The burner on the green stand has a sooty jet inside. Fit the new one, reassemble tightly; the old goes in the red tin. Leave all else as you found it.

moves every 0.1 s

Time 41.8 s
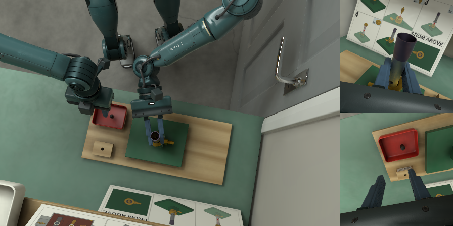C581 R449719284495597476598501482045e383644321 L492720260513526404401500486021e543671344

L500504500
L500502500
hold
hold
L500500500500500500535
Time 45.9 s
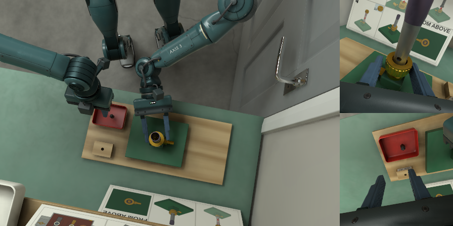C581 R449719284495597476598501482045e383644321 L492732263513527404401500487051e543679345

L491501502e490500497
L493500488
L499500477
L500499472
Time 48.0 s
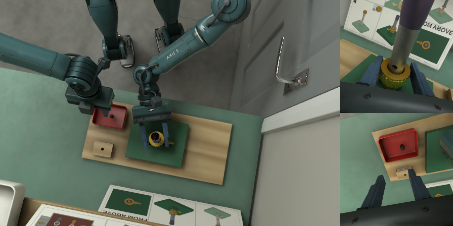C581 R449719284495597476598501482045e383644321 L492733257514526405401500485051e538679344

L505500484
L509500498
L508500512
L502500523e512495502
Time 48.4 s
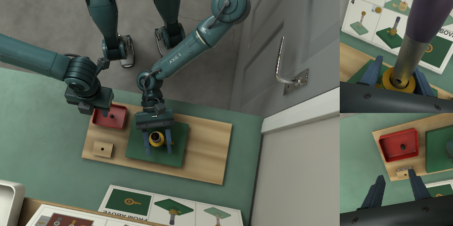C581 R449719284495597476598501482045e383644321 L494733253513527404401500487051e539679345

L501500528
L500500527
L495501516
L491501503
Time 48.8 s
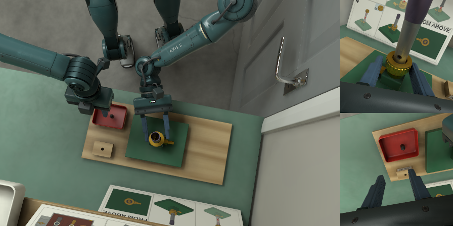C581 R449719284495597476598501482045e383644321 L492733264513526404401500486050e542679345

L493501488
L499500477
L500499472
L501499473
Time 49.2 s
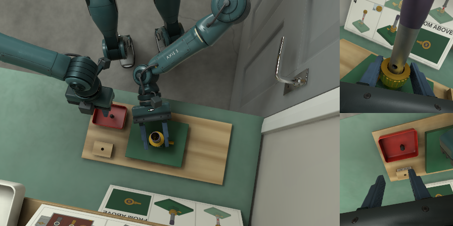C581 R449719284495597476598501482045e383644321 L492733257515527405401500485051e538680345

L505499484
L509500497
L508500512
L502500523e513495502
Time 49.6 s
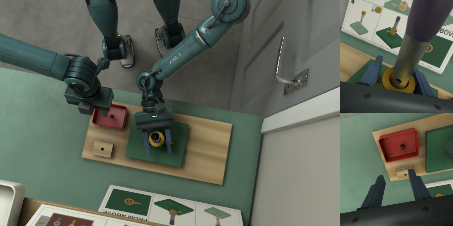C581 R449719284495597476598501482045e383644321 L494733253513527404401500486051e539680345

L501500528e512495502
L500500526
L495501516
L491501503
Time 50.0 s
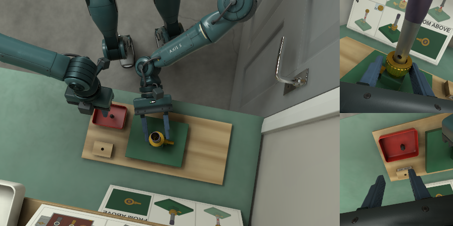C581 R449719284495597476598501482045e383644321 L492733264513526404401500487050e542679345

L493501488
L499500477
L500499471
L501499473
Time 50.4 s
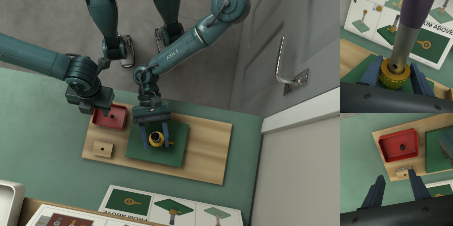C581 R449719284495597476598501482045e383644321 L492733256515527405401500485050e538680345

L506499484
L510500497
L508500512
L502500523e513495502
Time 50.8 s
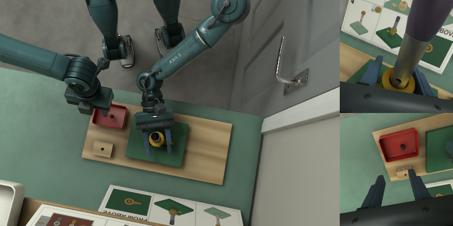C581 R448719284495597476598501482045e383644321 L493733255513527404401500487050e539680345

L501500528e512496502
L500500527e510498502
L495501516
L491501503
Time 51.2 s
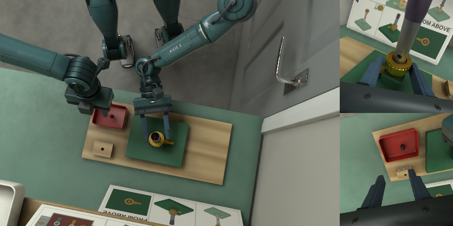C581 R449719284495597476598501482045e383644321 L492733264513526404401500487050e542679345

L493501488
L499500477
L500500472
L501499473
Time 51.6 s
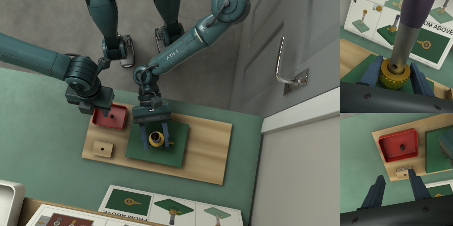C581 R449719284495597476598501482045e383644321 L492733258514526405401500485051e538680345

L505499484
L509499497
L508500512
L502500523e512496502
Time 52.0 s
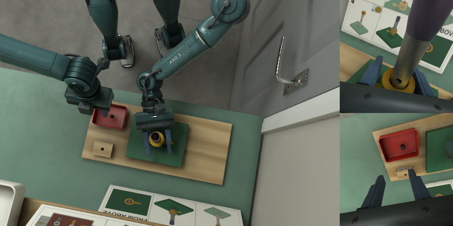C581 R449719284495597476598501482045e383644321 L493733254513527404401500487051e539680345

L501500528e512496502
L501501527e510498502
L503501517
L504501506
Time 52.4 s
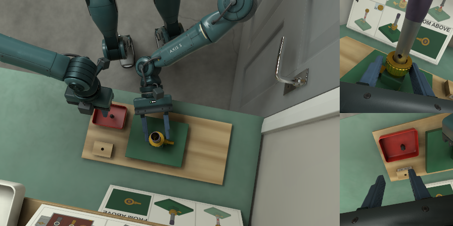C581 R449719284495597476598501482045e383644321 L492733264512526404401500487051e543679345

hold
hold
L498501500
L492501497
L492501490
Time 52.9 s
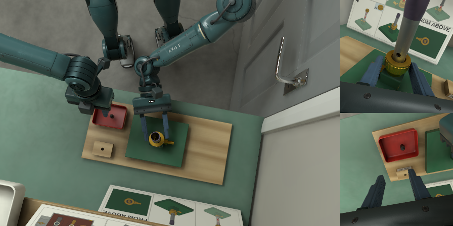C581 R449719284495597476598501482045e383644321 L491733264513526404401500486050e541679345

L498501483
L499500479
L500500480
L505499488
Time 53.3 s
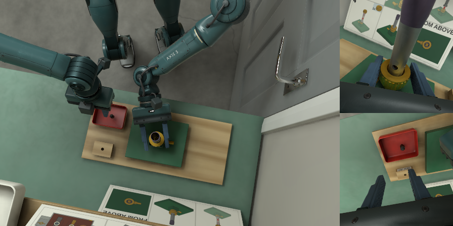C581 R449719284495597476598501482045e383644321 L492733256514526405401500485050e538680345

L509499498
L509500509
L503501517
L502501522
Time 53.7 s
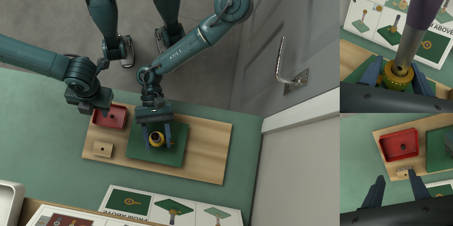C581 R448719283495597476598501482045e383644321 L493733258513527404401500487051e541679345

L501500521500498500500
L499498513500494500500
L498496503499490500482
L499497497499492500500
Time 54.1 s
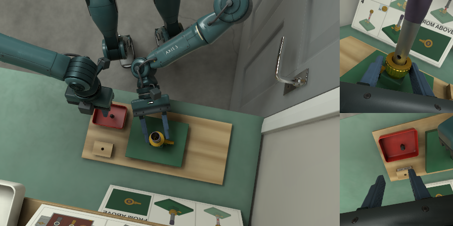C581 R449719284495597476598501482045e383644321 L492733264520526406402500479045e539681345

hold
hold
R500500500 L501498498500500500500
Le500495499
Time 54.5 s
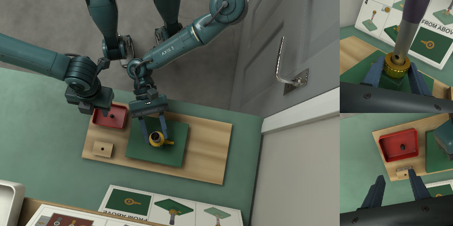C581 R449719284495597476598501482045e383644321 L492733264523526406403500476044e538681345

hold
hold
L501498498500503500500
L501498498500507500500
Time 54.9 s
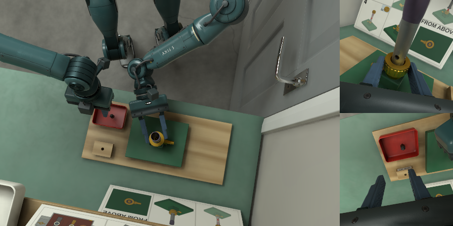C581 R449719284495597476598501482045e383644321 L492733264521527406402500478044e538680345

L500498498499512500500
L500498498499515500500
L499498498499513500500
L500500500500497500500
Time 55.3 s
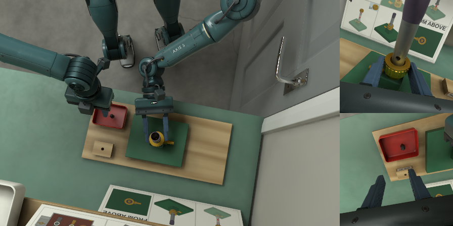C581 R449719284495597476598501482045e383644321 L492733263507527404400501492045e544678346

hold
hold
hold
hold
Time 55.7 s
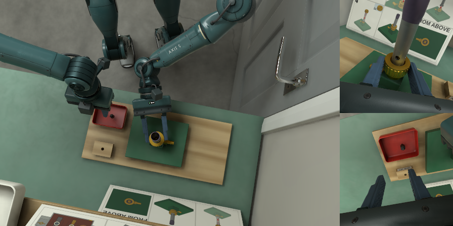C581 R449719284495597476598501482045e383644321 L492733263513527405401501486044e542679345

L500500500500507501500
L499500501500512501500
L499500501500511500500
L499500502500506500517
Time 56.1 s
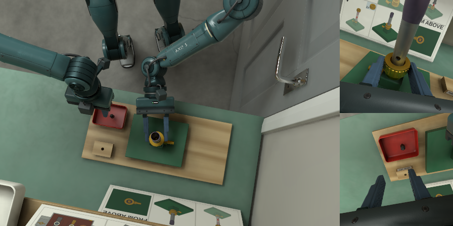C581 R449719284495597476598501482045e383644321 L491733263503527404400500497045e545678346

hold
hold
hold
L500500500500500500528
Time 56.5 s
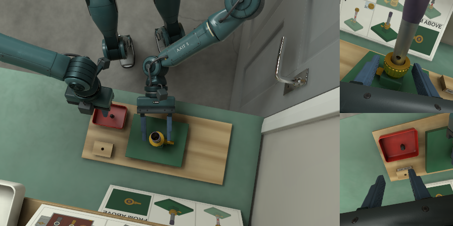C581 R449719284495597476598501482045e383644321 L491733264502527404400500498066e546677346

L500498505
L499495512
L500490521
L500484530500500501500
